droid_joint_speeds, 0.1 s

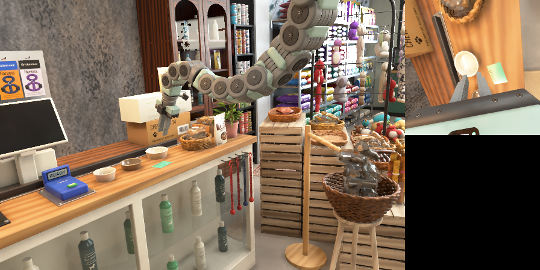R joints 12 15 -14 19 -21 -32 -93, 808 32 304, 41 0 -91, -91 0 -41, 22. Torso joints 422. Base. Camera -266 886 607, 67 -70 -24, -73 -68 -6

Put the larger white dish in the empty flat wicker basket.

[-0.01, 0.00, 0.00, 0.00, 0.00, 0.00, 0.00, 0.80, -0.021, 0.000, 0.000, 0.00]
